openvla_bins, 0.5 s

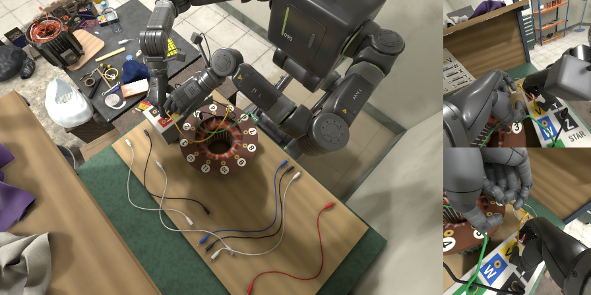R -167 -132 794, 33 44 83, -40 86 -30, 8, tips 18 30 106, 18 64 108, 6 43 73, -10 41 64, -21 39 59. L -137 -139 713, -34 17 92, 74 -56 38, 15, tips 17 -26 106, 17 -68 107, 7 -44 74, -10 -41 65, -22 -39 59. Base. Camera 832, -2 -37 -93

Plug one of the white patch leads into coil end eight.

122 88 71 128 128 128 38 127 126 128 127 129 128 128 128 128 128 128 128 128 128 128 143 137 81 128 145 169 40 128 128 128 128 128 128 128 128 128 128 128 128 128 128 128 128 128 128
